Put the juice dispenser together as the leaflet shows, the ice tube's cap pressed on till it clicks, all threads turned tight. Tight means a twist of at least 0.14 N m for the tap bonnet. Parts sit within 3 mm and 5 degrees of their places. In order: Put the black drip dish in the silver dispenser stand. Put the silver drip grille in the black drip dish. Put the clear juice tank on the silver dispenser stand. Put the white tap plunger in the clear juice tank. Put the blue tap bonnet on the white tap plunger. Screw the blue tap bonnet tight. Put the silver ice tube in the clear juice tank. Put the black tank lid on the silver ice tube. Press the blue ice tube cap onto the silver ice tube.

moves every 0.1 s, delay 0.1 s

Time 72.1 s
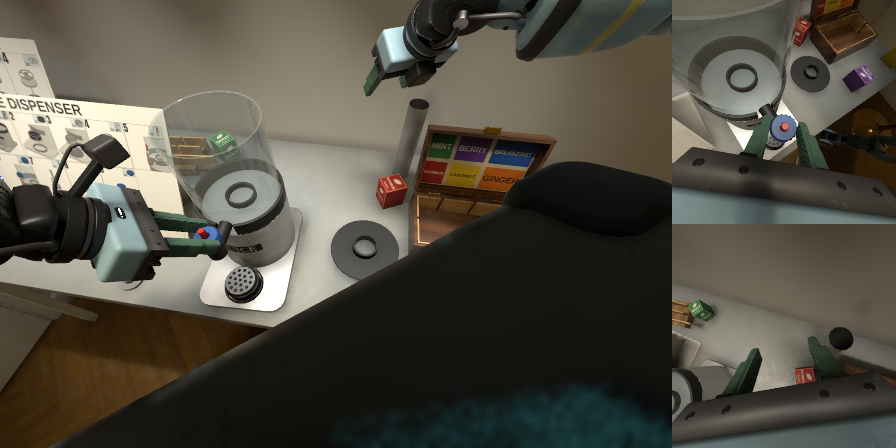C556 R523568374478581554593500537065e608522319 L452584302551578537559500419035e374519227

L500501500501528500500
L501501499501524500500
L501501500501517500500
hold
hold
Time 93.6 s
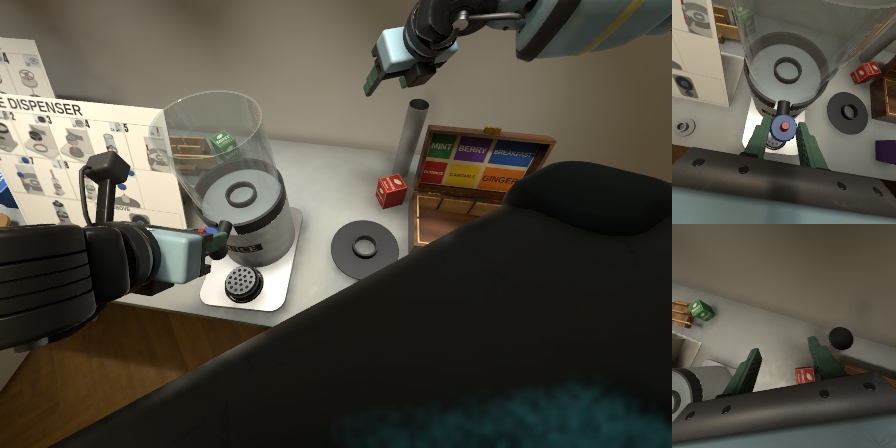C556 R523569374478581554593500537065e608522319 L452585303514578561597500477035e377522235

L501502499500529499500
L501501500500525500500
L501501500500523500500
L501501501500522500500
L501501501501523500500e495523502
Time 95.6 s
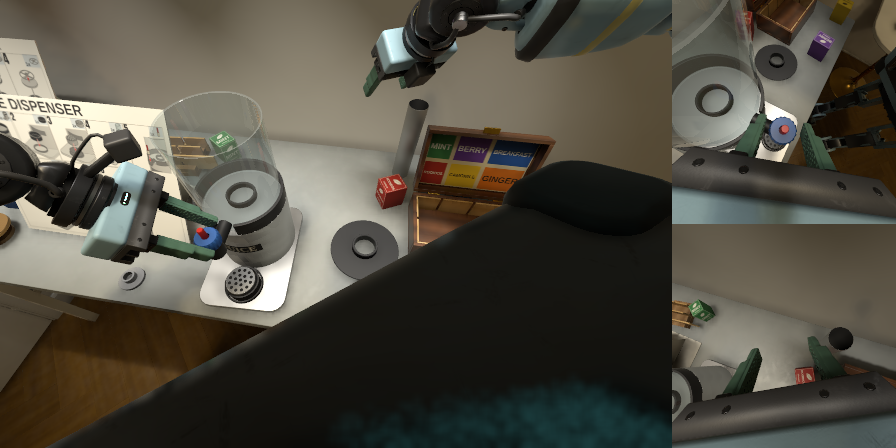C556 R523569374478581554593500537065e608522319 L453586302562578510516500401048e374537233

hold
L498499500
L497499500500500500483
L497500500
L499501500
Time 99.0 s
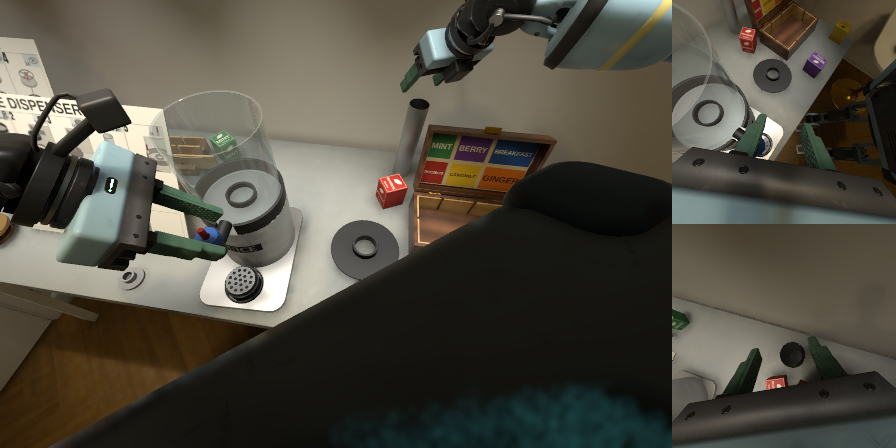C556 R544574386481582554594500533065e618530312 L467572294558579521533501405048e376523233

Re501501500 L539526503499485500500e524482531
L536531513499485500500
L532532521499486500500
L529534526499487500500
R500500500 L527535528500487501500
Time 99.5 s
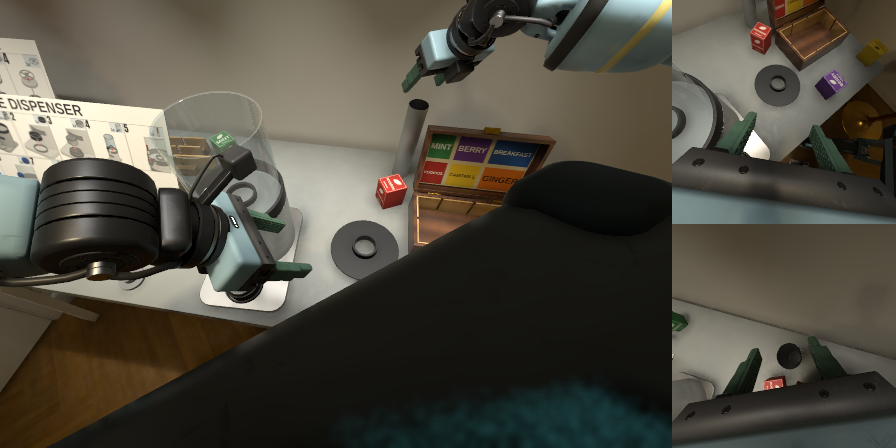C556 R545574386482582554595500533065e617530312 L485587299552579533554500416074e388519248

L527535528500487501500
L527535528500487501500
L526533527500488500500e531533526
L521528523500490500500e529527520
L516522518500492501500
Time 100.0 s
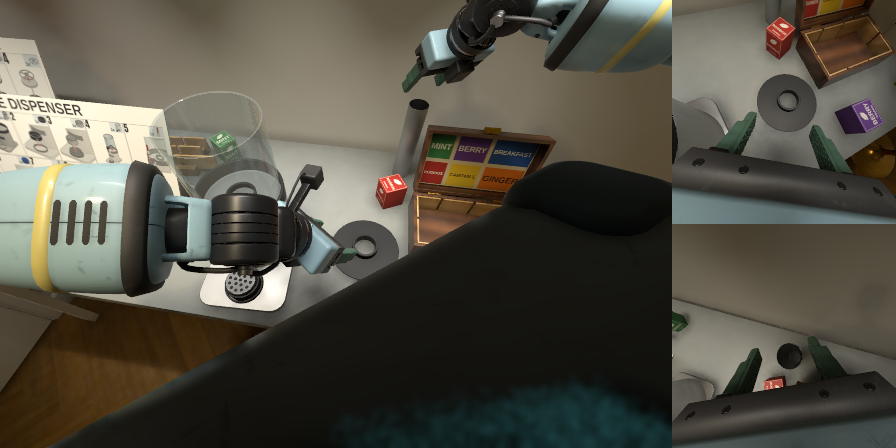C556 R545574386482582554595500533065e618531312 L501607314542580543572499431074e408536268

L508512511500495501500
L502504504
hold
R500500500
R501502500
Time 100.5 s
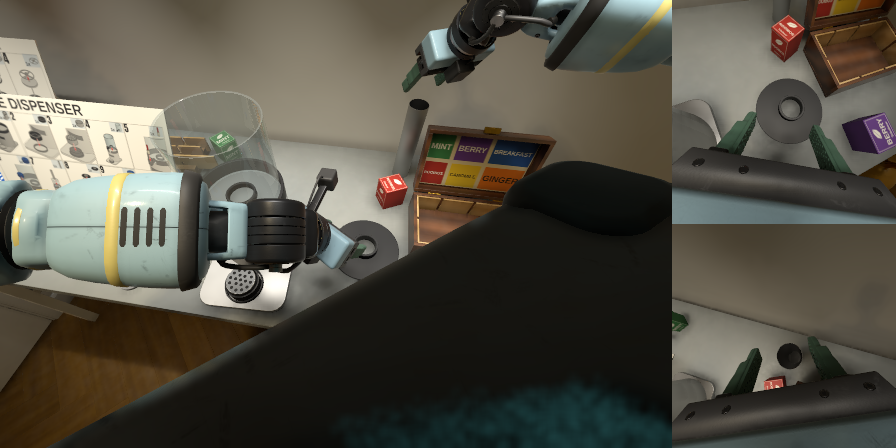C556 R545574386482582554595500533065e618531312 L504610317540580545575500434074e412540270

R501509500
R501518500e500501499
R501524500
R500526500
R501525500
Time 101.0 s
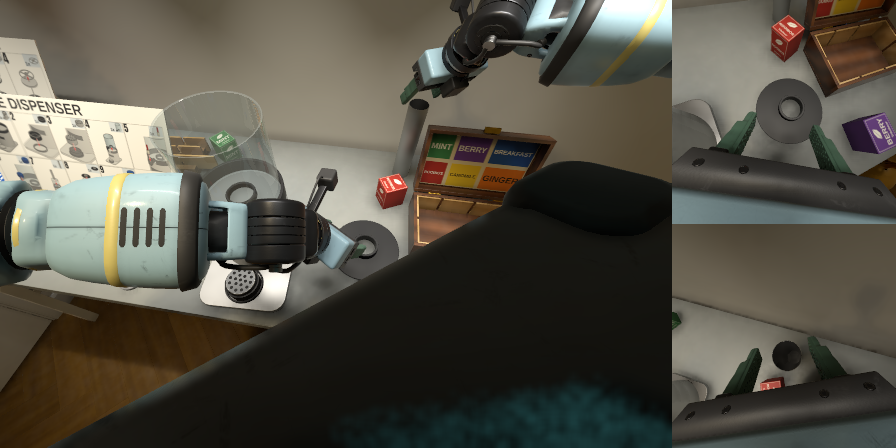C556 R545584386482582554595500533065e618532312 L504610317540580545575500434074e412540270

R501520500500500501460
R501512500500500501460
R500505500500500500460
R500501500500501500460
R500500500500500500490
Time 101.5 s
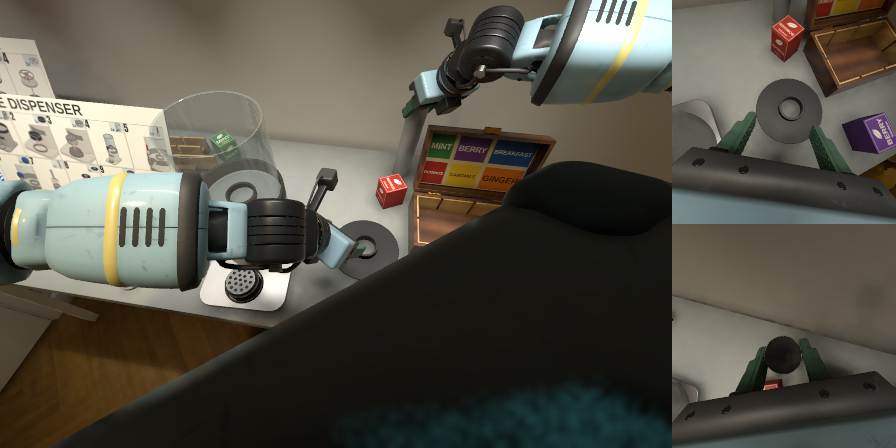C556 R545590386481582554595500532043e618534313 L504610317540580545575500434074e412540270

R500500500500500500490
R500500500500500500490
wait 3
R500489500
R499476499
R490464495500497500500
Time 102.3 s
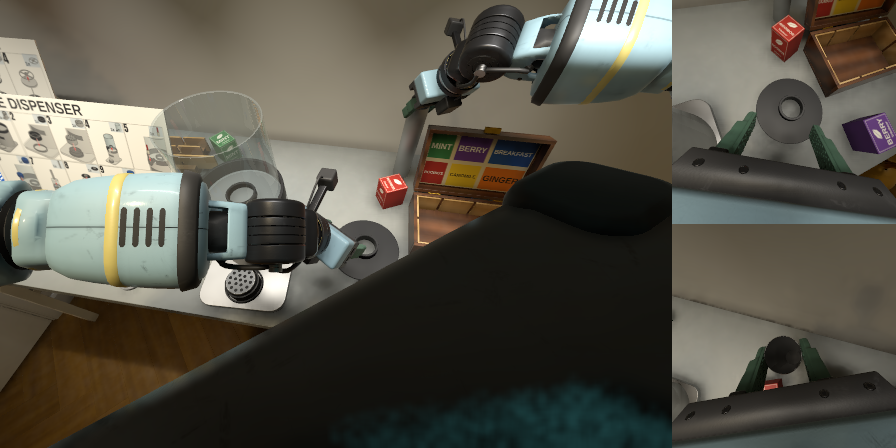C556 R545586386481582554595500532043e618533312 L504610317540580545575500434074e412540270

R481459490500495500500
R473458486501493500500
R469460484501491500500
R467461483500490500500e485479508
R466461483500490500500e484478508
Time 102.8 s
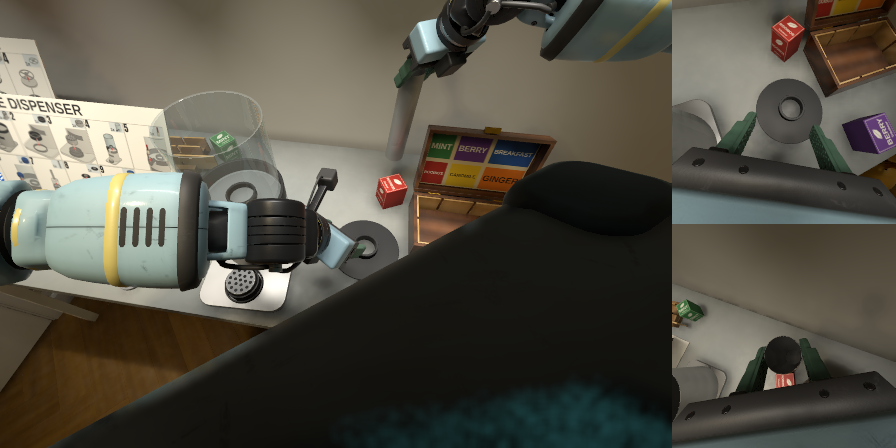C556 R533565380475582551590500544043e613525315 L504610317540580545575500434074e412540270

R466461483500490500500e483477507
R466461483500491500500
R467461483501491500500
R467461482501490501500e479487509
R467461483500490501500e477485508
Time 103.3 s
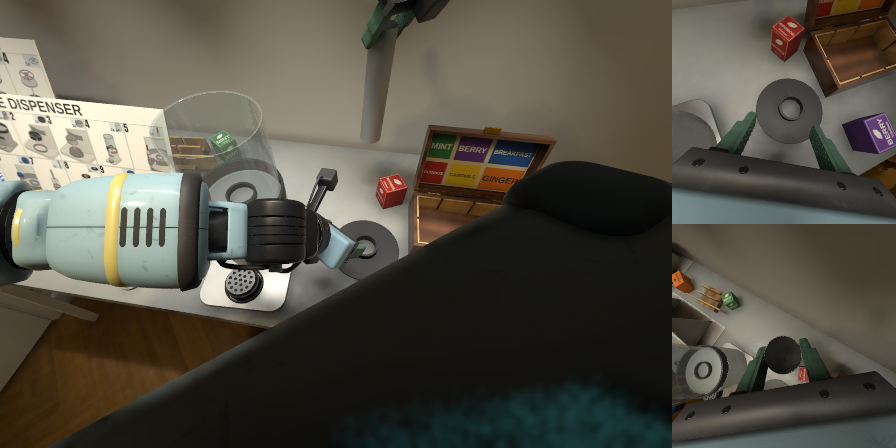C556 R514544371466582546580499559043e602514320 L504610317540580545575500434074e412540270

R466462483500490500500
R466460482501491500500
R467462482500491500500
R467461483500490501500
R466462483500490501500
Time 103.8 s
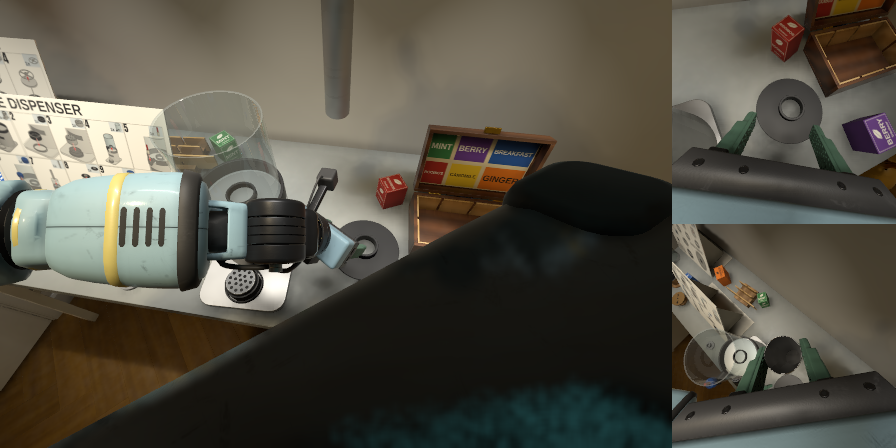C556 R495522361459582539568500573043e587502322 L504610317540580545575500434074e412540270

R466462481501490500500
R466464479501490500500e465485501
R465468475500490501500
R464474471500490501500
R465480466500490500500
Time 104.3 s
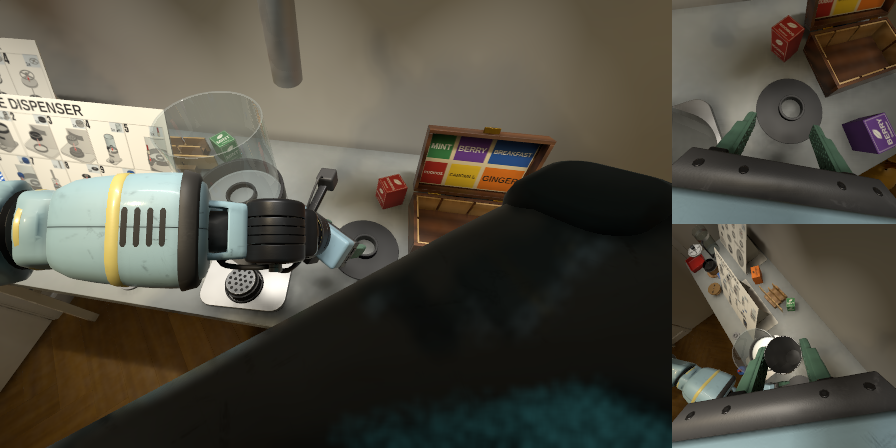C556 R476503349451582530553500585043e568494322 L504610317540580545575500434074e412540270

R466486461500490500500
R468497460500490500500
R472509462501491500500
R482528474500494501500e496504503
R492543488
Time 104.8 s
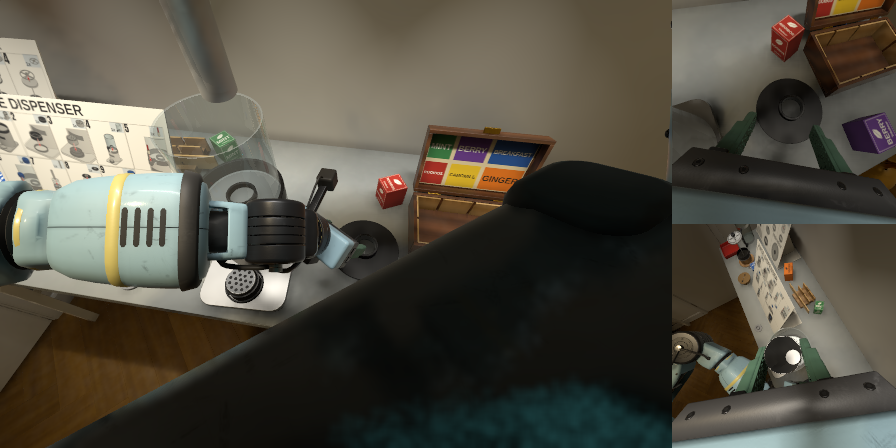C556 R458502329447582522537499593043e558491321 L504610317540580545575500434074e412540270

R499551498
R501553500
R501553500
R501551500
R500543500e504513507
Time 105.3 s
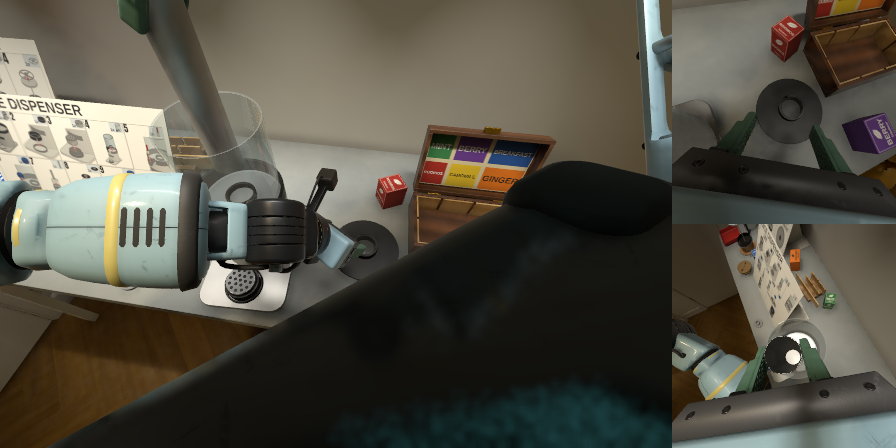C556 R457530328446582521536500593043e562502327 L504610317540580545575500434074e412540270

R501533500
R501518499
R500506500
R500500500
L500500500
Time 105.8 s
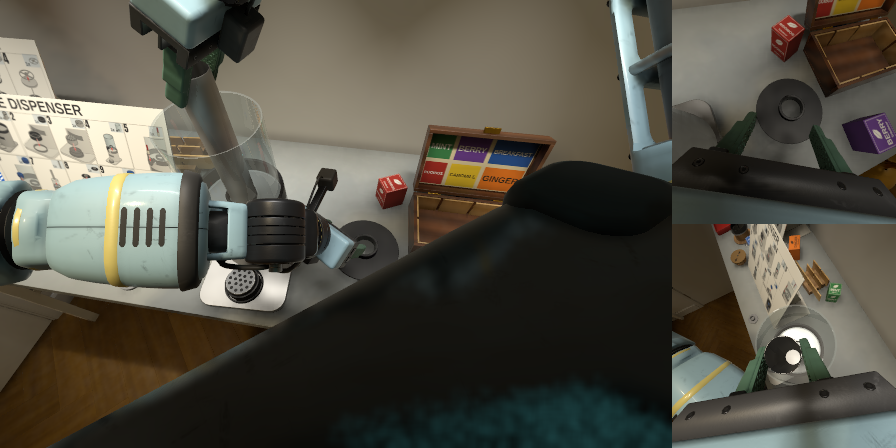C556 R457543328446582520536500593043e563505329 L504610317540580545575500434074e412540270

hold
hold
R500500500
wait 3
R495502507
R490505513
R490510513
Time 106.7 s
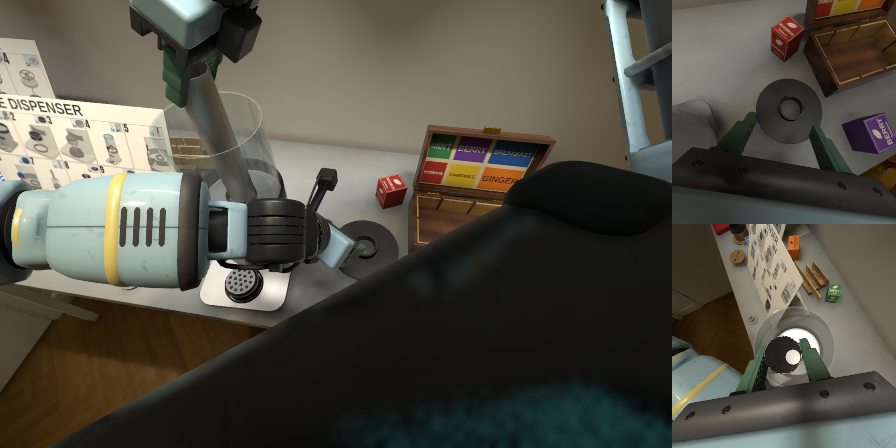C556 R455544330446582520536500593043e561506330 L504610317540580545575500434074e412540270

R493513509
R497515504
R500513501
R501508500
hold
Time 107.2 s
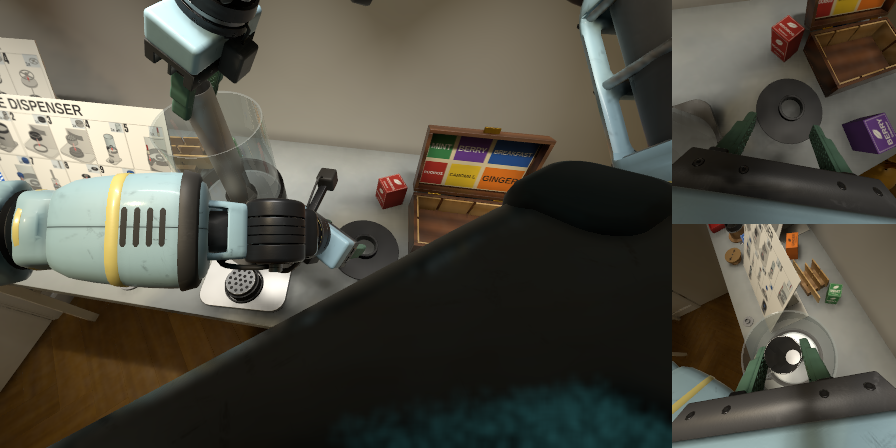C556 R453551333446582520536500593043e559509331 L504610317540580545575500434074e412540270

hold
R500501500500500500512
hold
hold
hold
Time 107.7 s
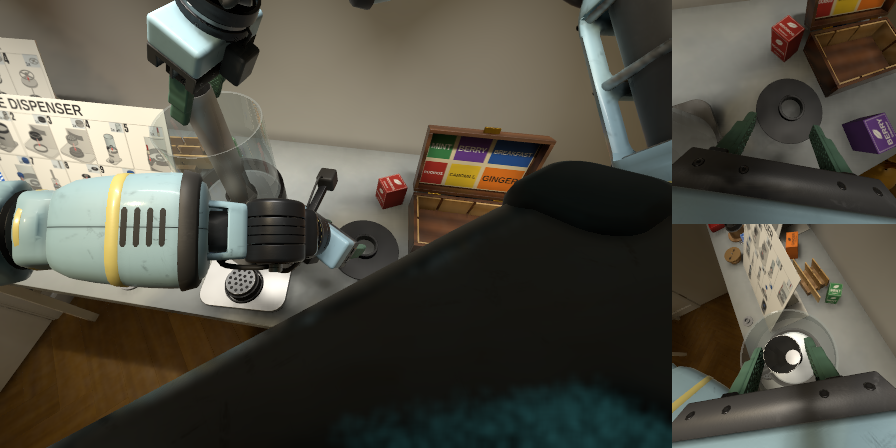C556 R453551333446582521536500593055e559509331 L504610317540580545575500434074e412540270

hold
hold
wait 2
L508507505500496500500
L516515511499493501500
R500500500 L522520514499491501500
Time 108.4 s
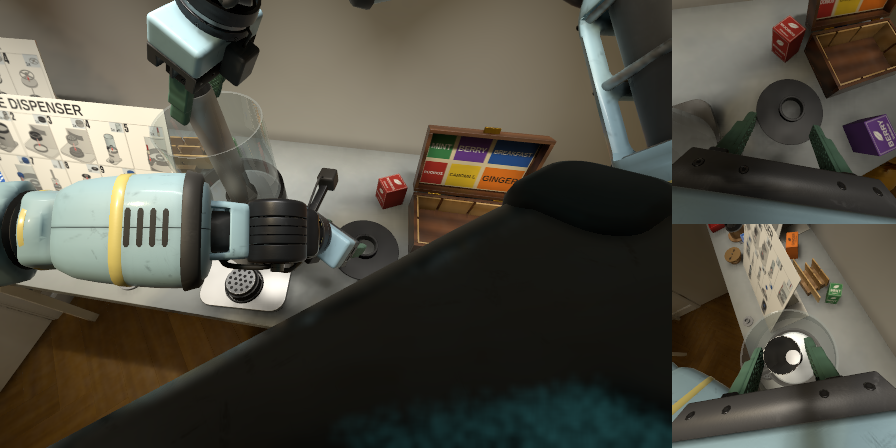C556 R454551333446582521536500593055e560509331 L506612318538580546577500437074e417543272

L524522515499490501500e534519511
L521526513499491501500e533520509
L516529510499493501500e527522505
L509528505499496500500e517520501
L503523502500498500460
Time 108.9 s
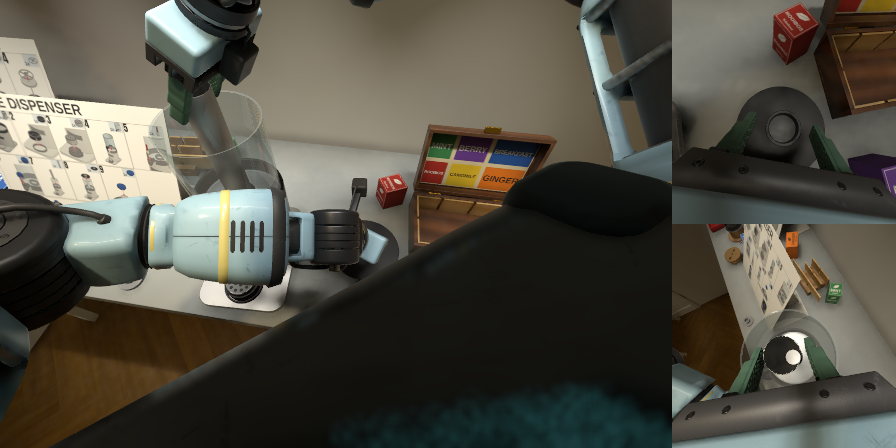C556 R453551333446582520536500593055e559509331 L516624324529582549586500449074e430552276

L499514500501500500460
L500505500501500500460
L499501500500500500460
L500501500500500500490
L500501500500500500490
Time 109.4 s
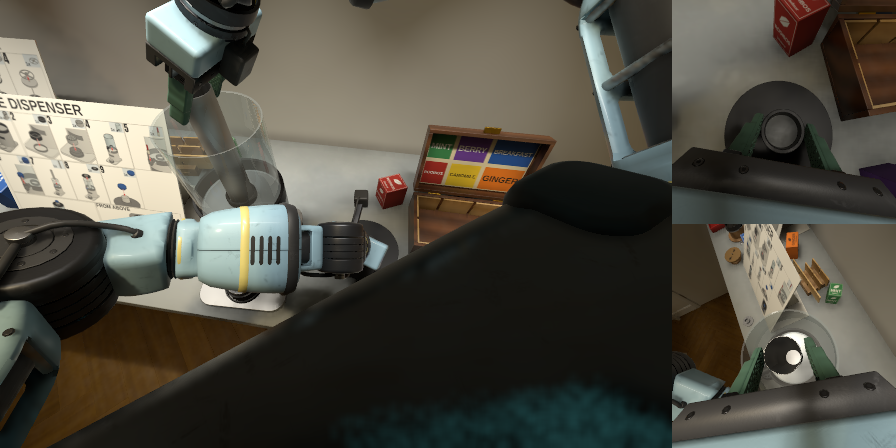C556 R453551333446582520536500593055e559509331 L517631325529582550587500450057e432557275

L500501500500500500490
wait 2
R500487500500500500528
R502475500
R514472500
R528476502500499500500e526492495
R542486504500499499500e540497495
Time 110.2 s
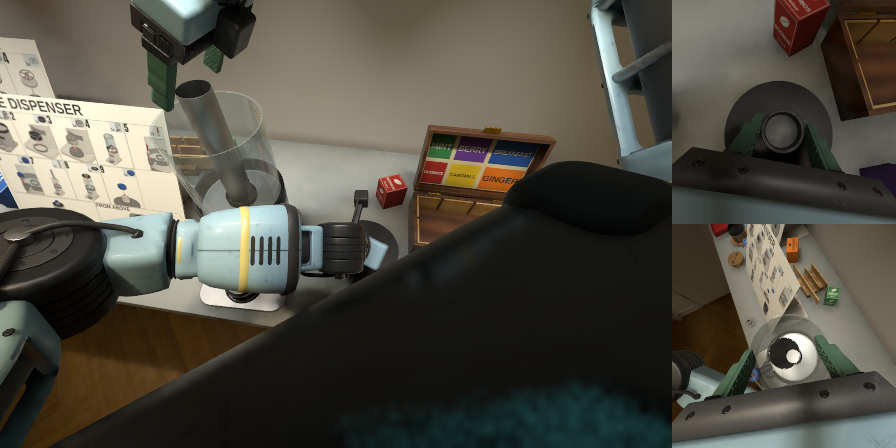C556 R458541333446582521536500593083e565506329 L517631325529582550587500450057e433557275

R551497504500499499500
R555502505500499499500
R555503505
R554504506500499499500
R554506508500498499500e550520484 L500499500
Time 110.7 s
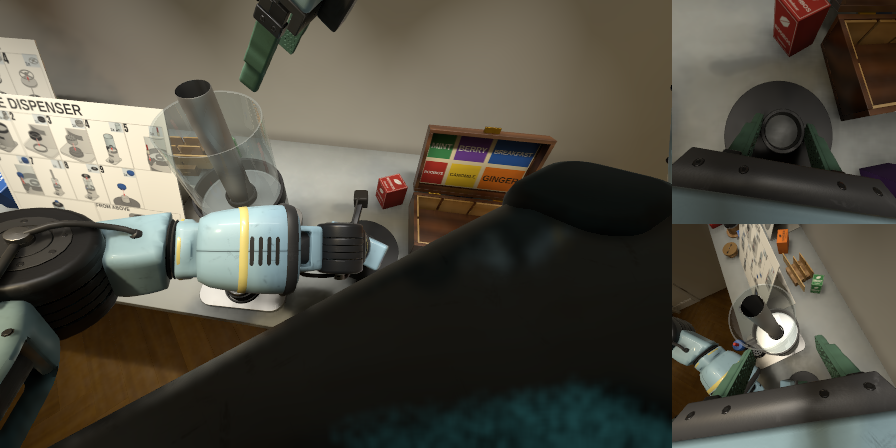C556 R486540335447582520534500594083e593513325 L517631325529582550587500450057e432557275

R554508509e549523481 L500490500
R554509510500498500500e546526478 L500477500
R553511512e544528475 L498462501
R551512513500499500500e538527474 L495453501500499500500
R550513514500498500500e534526472 L493449501500498500500
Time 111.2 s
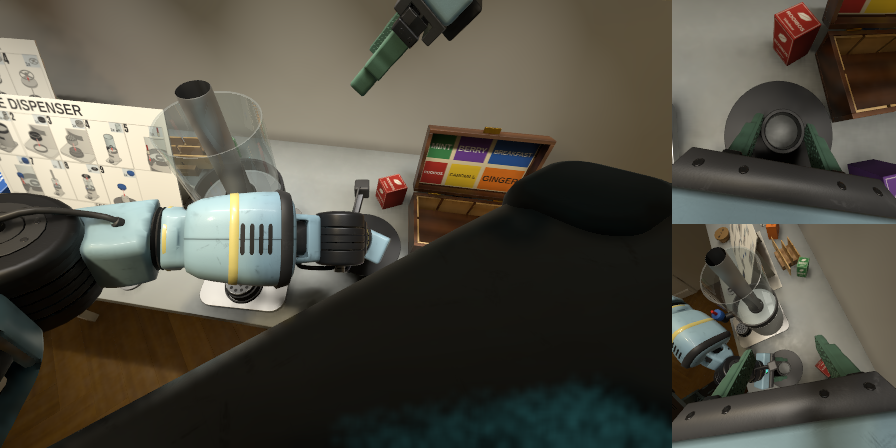C556 R512544339446582518532500595083e613524315 L516621325529582550587500450057e430551276

R550514516500498501500 L492447501500497500500
R550516517500499501500 L492448501499497500500
R549515516500499501500 L492447501500497500500e493467496
R549514516500498500500 L491447501e492466494
R550515517500498500500 L491447501500498500500
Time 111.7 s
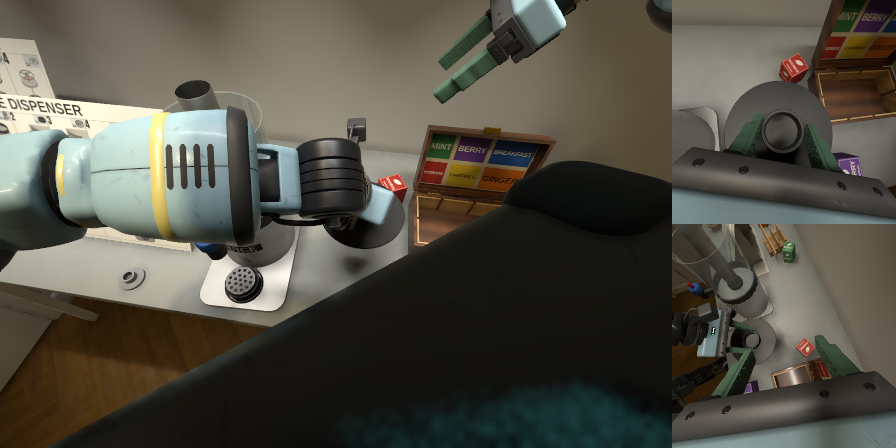C556 R543553348443581517528500596083e631540296 L512590326526582551589500455057e424529274

R549515517501499501500 L491448502500497500500
R549515516500499501500e509514479 L492448502500497500500
R550515516500498501500e507512484 L492448502500497501500
R550515517e505509487 L491447502500497501500
R549516516501499500500e504506490 L490448501500497500500
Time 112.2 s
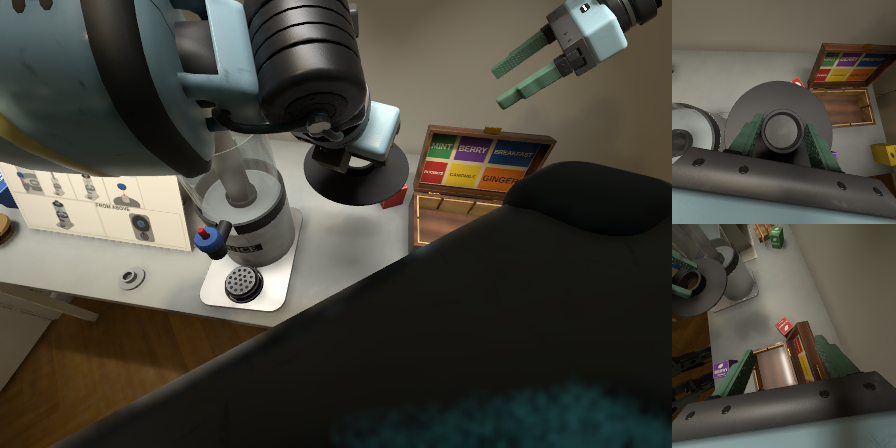C556 R571561357441579515525500597083e636547285 L507560326523582552591500459057e421514269

R549517515501498501500e503504492 L488449502500497500500
R549520513e502504494 L481452503500497500500
R548521511500499501500e501504496 L472457504500497500500
R547524509 L461470505500497500500
R546525507501499501500 L453482506501497500500
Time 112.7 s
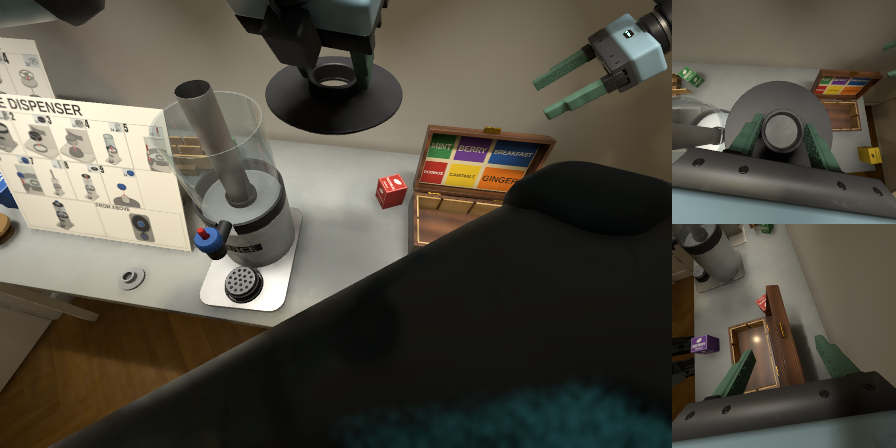C556 R598572364439578514522500597083e637549282 L496535328520582553594500465057e415505262

R545527505 L448495506500496500500
R543527504500500501500 L448503506500497500500
R536523504500500501500 L448507507500497500500
R526517503 L450508507500497500500
R513509501 L458507505500498500500
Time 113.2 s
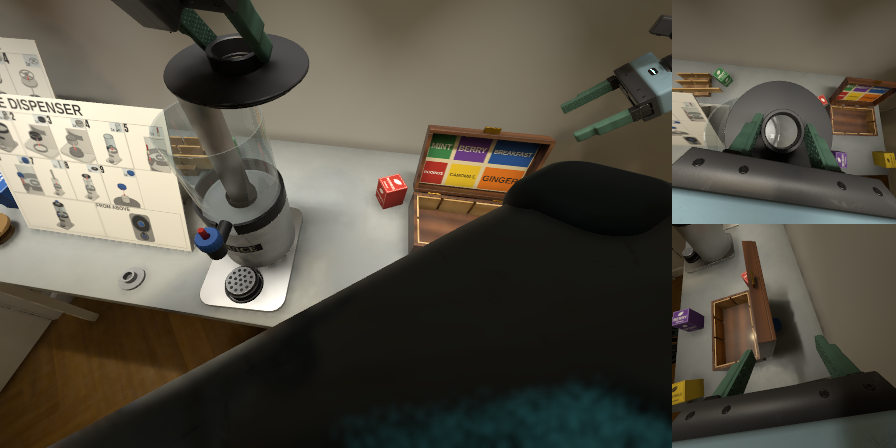C556 R619584366437576513521500598083e637548283 L470534331517582555595500470057e401509256

L468505503500498500500
L482502502
L494501501
hold
hold
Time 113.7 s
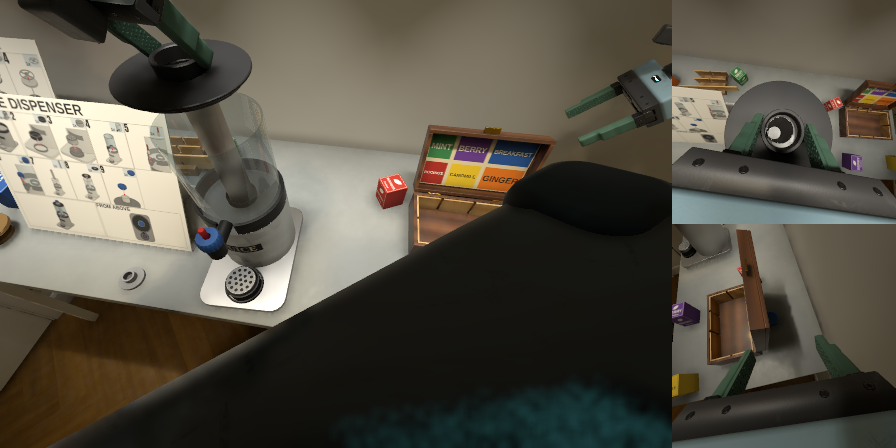C556 R622587366437577514521500598083e636548284 L456536333516582555596500472057e393513251

R500500500
hold
L500500500
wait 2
L500501501
L500502502
L500508501
L500513500
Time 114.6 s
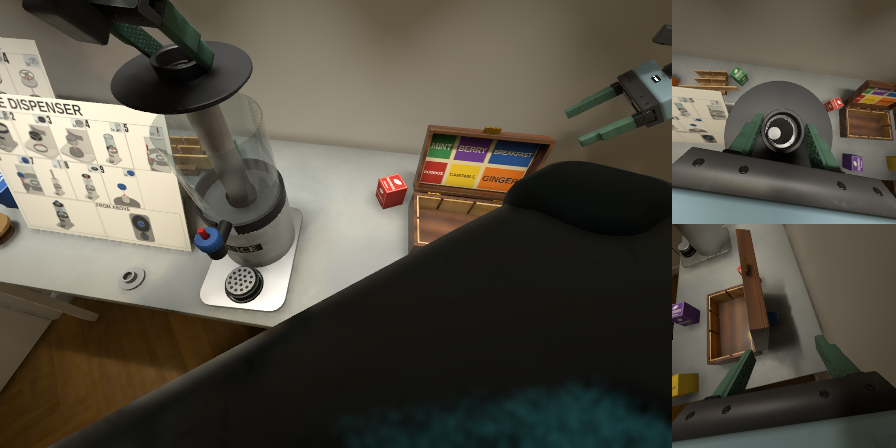C556 R622587366437577514521500598083e636548284 L456537334516582555596500472057e393514252

L500515500e497504499
Re499505500 L500513500
L500508499
hold
hold
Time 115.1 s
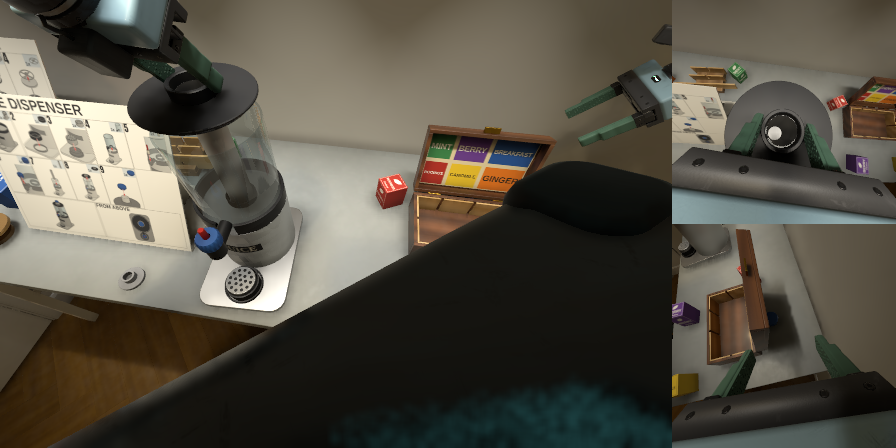C556 R622587366437577514521500598083e636549284 L456544333516582555596500472057e392516251

hold
L500505500
L500511500
L500515501
L500515500
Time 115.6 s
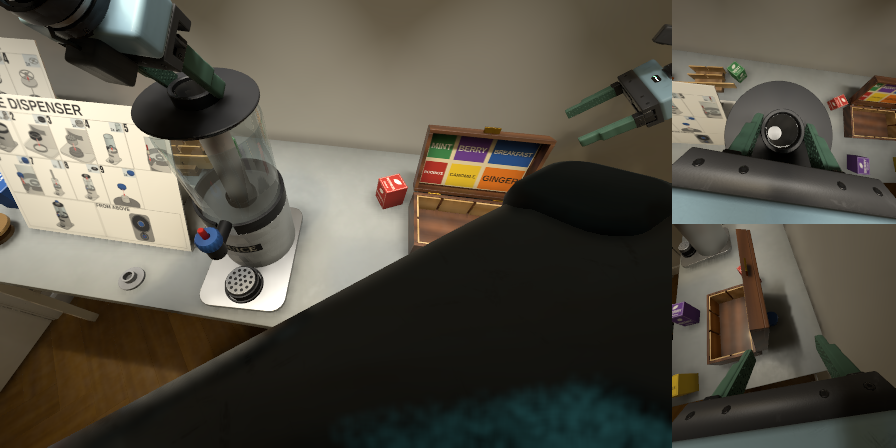C556 R622587366437577514521500598083e636549284 L456547333516582555596500472057e391518252

L500514499
L500512500
L500507500
hold
hold
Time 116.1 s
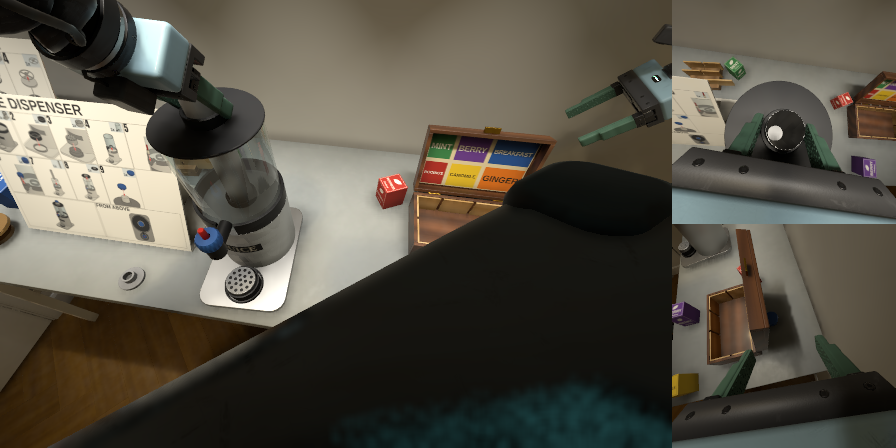C556 R622587366437577514521500598083e636549284 L456552333516582555596500472057e390520252

L500501500500500500511
hold
hold
hold
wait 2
R499511503501499502500 L500488500
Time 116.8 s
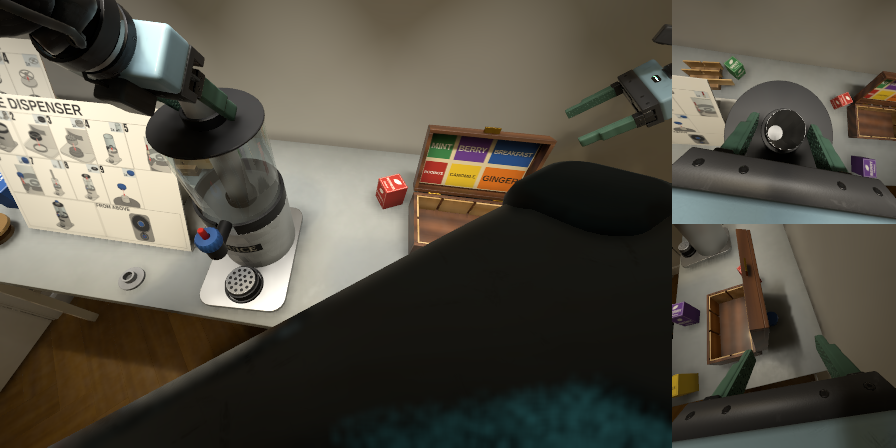C556 R622587366437577514521500598083e636549284 L456553333516582555596500472068e390521252

R497523505501499505500 L500476499
R497531507501499507500 L498466496500501500500
R497534508501499507500 L494463491500502501500
R496534508501499506500 L486476478500504500500e487489481
R495532507502499506500 L479495466499507500500
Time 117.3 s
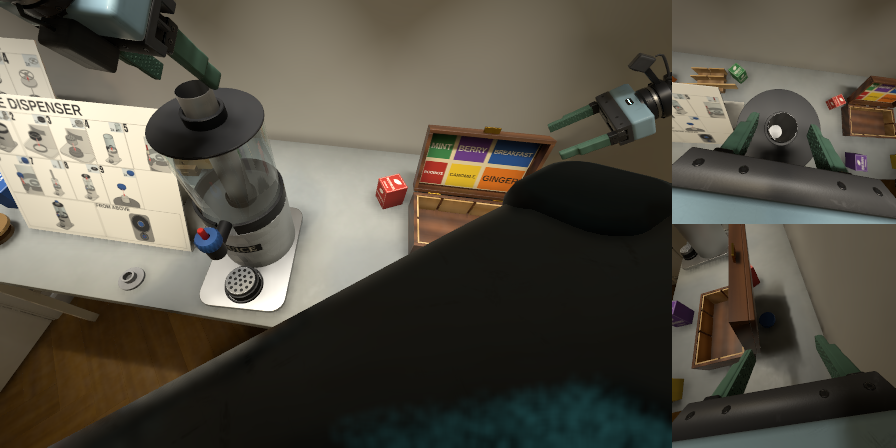C556 R621599369430571513519501598083e634548289 L454539331516582555596500471068e391515250

R493530506502499506500 L476504461499508500500
R492529506501499506500e476500535 L476506460499508500500
R490526507501498506500e475510532 L476507459499508501500
R486526506501498507500e476520528 L475508457498508501500
R484523505501498506500e480523519 L475507456498509500500
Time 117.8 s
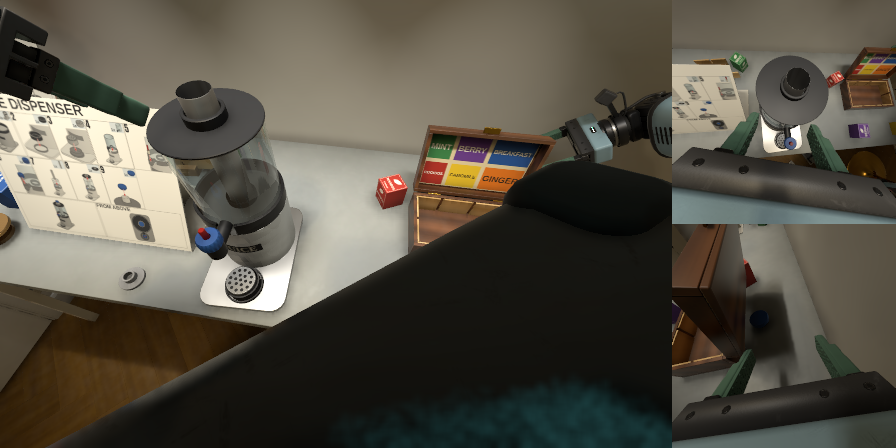C556 R617616372422561512515500599083e621549309 L441540309524583551590501457068e374520227

R485517503501498505500e485522512 L475506456499509500500
R488512501501498503500e491515506 L477507460499508500500
R495506500500499501500e497508502 L481506467498506500500
R500501500 L488504479499504501500
L495502492
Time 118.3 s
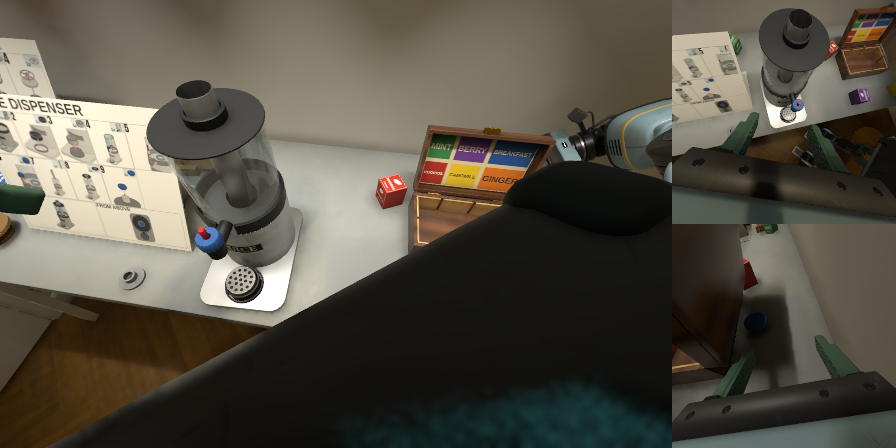C556 R611623374418556510512500599083e617556312 L429543290530583546584500445068e367526209

R500500500 L499501499499501500500
R500501500
hold
hold
R489503501499500503500
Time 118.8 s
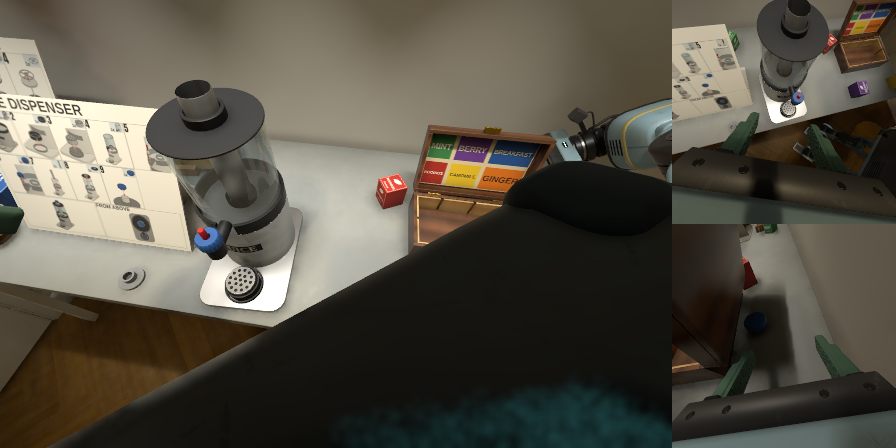C556 R611623374418556510512500599083e617556312 L428543287531584545583500444068e366527207

R479505502499500506500e499506499
R474507502499500507500
R474506502498501506500
R473506502498501507500
R474506502499501507500
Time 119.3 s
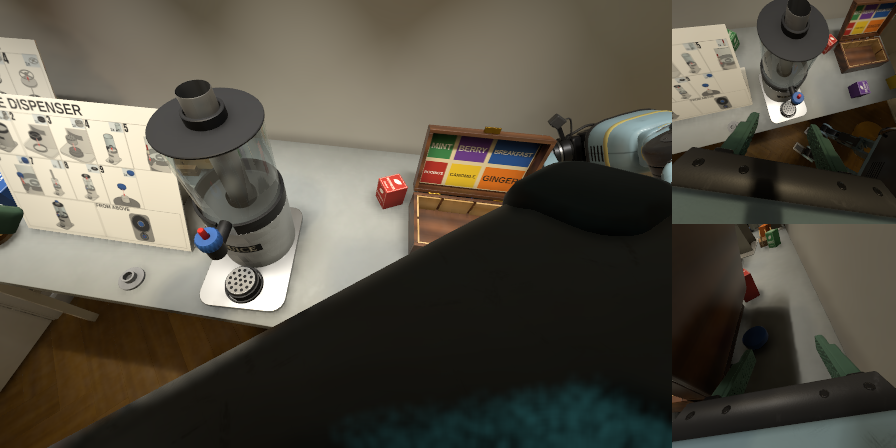C556 R599626375413548510513504599083e617558312 L428543287531584545583500444068e366527207

R474507502499500506500
R477506502498500506500
R486504501
hold
R500499500
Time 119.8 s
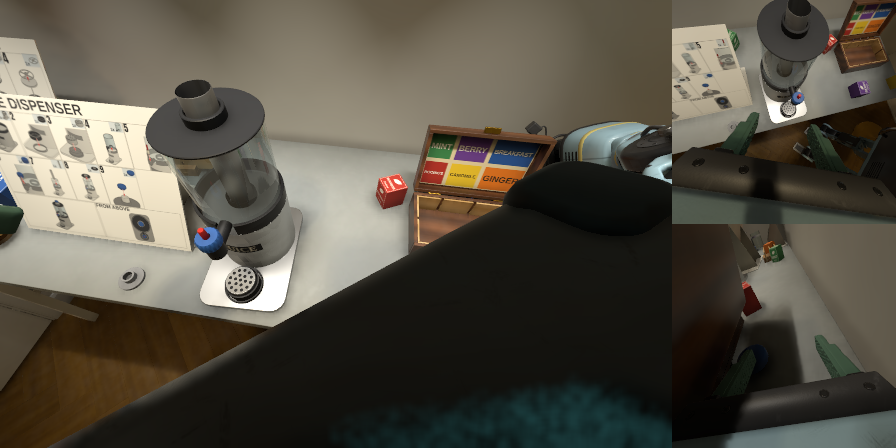C556 R588629376408539509513507599083e614561314 L428543287531584545583500444068e366527207

R500500500
hold
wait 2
R496501500
R492503500
R493504500
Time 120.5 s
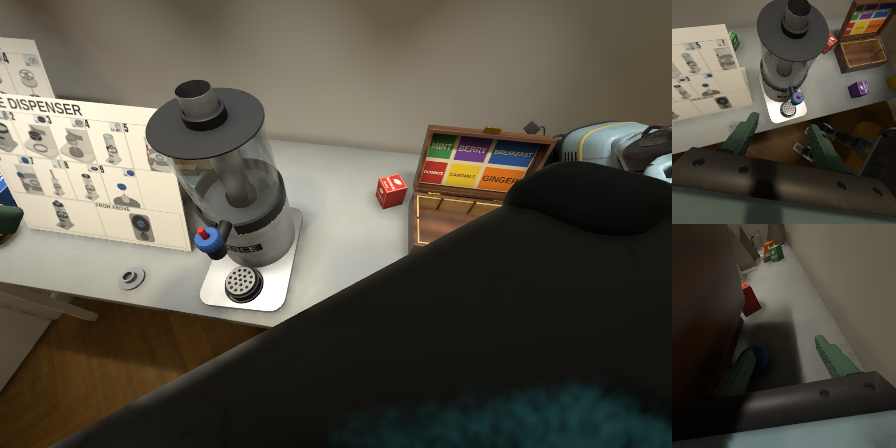C556 R587629376408539509513507599083e614561314 L428543287531584545583500444068e366527207

R497505500500500500494
R501504501500501500500
R503503501500501499491
R504503501500501498500
R505503502500501497493
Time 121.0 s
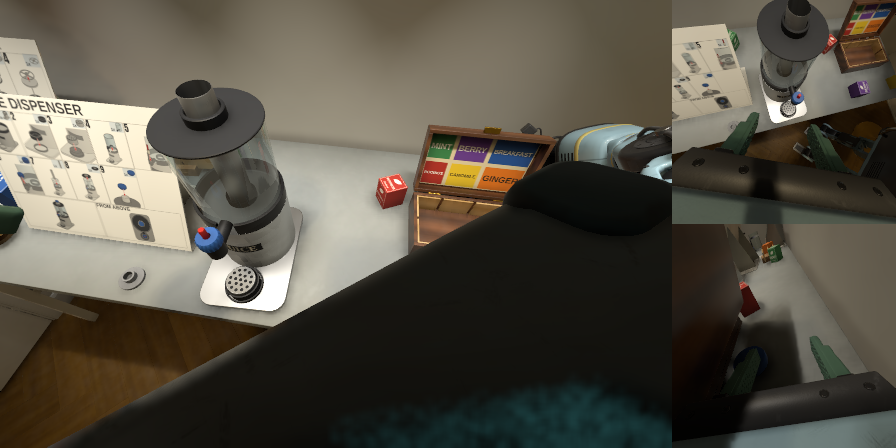C556 R587630376409539510514508599070e613562314 L428543287531584545583500444068e366527207

R505502502500500497500
R504502502500500497500
R502501501
hold
hold
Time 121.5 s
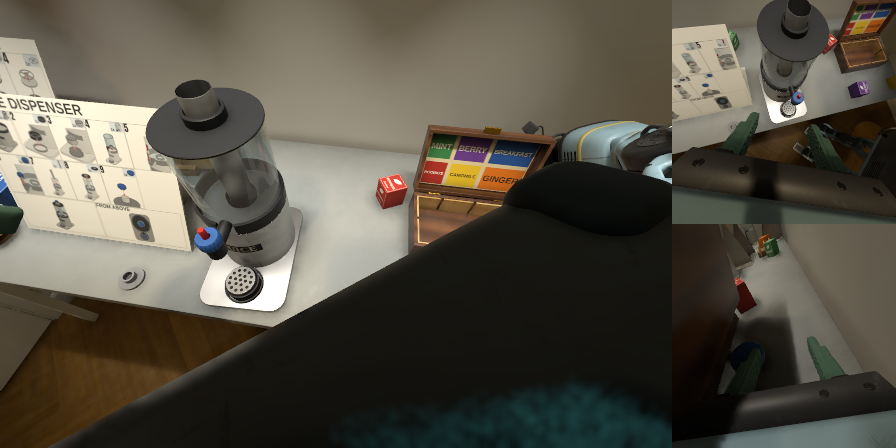C556 R588630377410543510515508599063e613561314 L428543287531584545583500444068e366527207

hold
R500499500
R499497500500500500517
R495496498499499501500
R490497495498498503524
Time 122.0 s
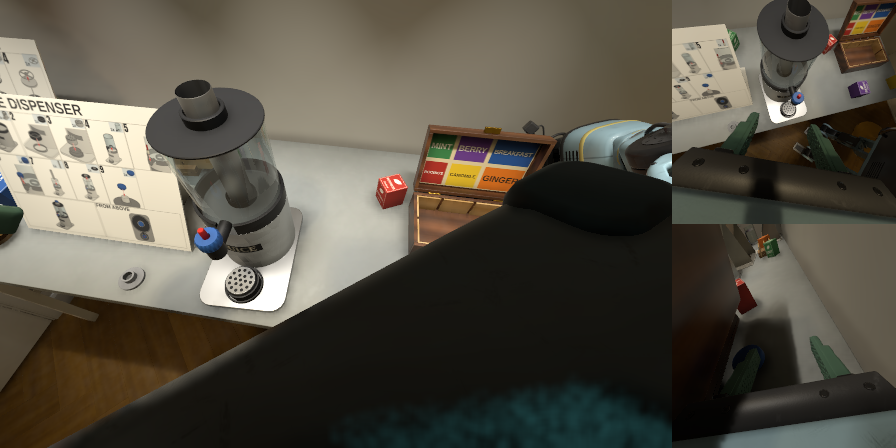C556 R588629376410542510514508599080e614560313 L428543287531584545583500444068e366527207

R489499494497498503500
R490502494497498503500
R494503497
R498505499
R500504500
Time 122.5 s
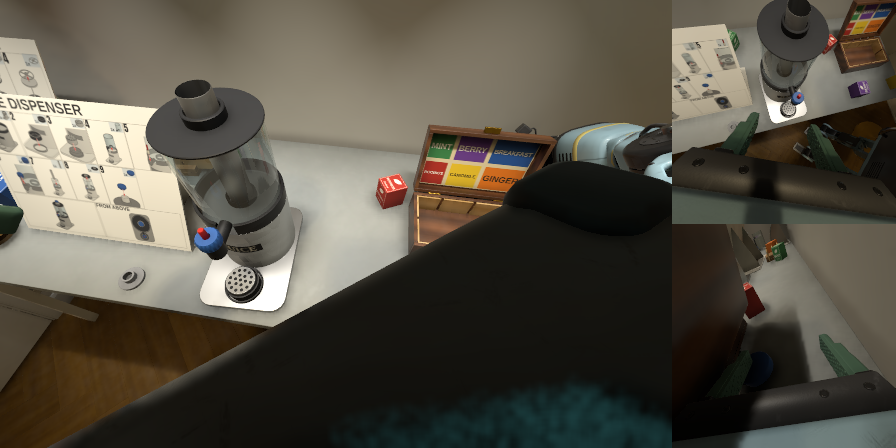C556 R584630374408539506511512599094e613561314 L428543287531584545583500444068e366527207

R500503500
R501503500
R502503502
R504503503
R505502503
